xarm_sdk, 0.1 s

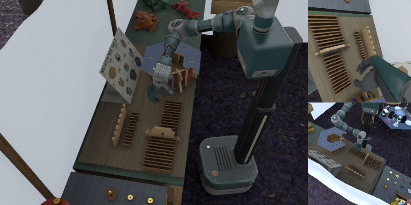R 494 -2 1023, -39 -30 -87, 86 20 -46, 21, tips 15 29 124, 23 65 125, 6 65 125, -10 40 66, -21 39 60. Base. Camera 570 966 2191, -3 -63 -78, -100 9 -4
arm.set_servo_cartesian([494.2, -2.5, 1022.6, -152.1, 10.4, 108.7])
arm.set_gripper_position(188)
arm.move_thumb(14.9, 28.6, 124.3)
arm.move_index(23.3, 64.8, 124.9)
arm.move_middle(6.0, 64.9, 125.3)
arm.move_ring(-9.7, 39.9, 65.7)
arm.move_little(-21.4, 38.7, 60.0)
base.move(0.0, 0.0, 0.0)

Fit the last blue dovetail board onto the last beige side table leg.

arm.set_servo_cartesian([503.1, 32.9, 1021.3, -160.3, 11.0, 124.7])
arm.set_gripper_position(187)
arm.move_thumb(14.9, 29.4, 124.3)
arm.move_middle(6.0, 65.0, 125.3)
arm.move_little(-21.2, 38.6, 60.0)
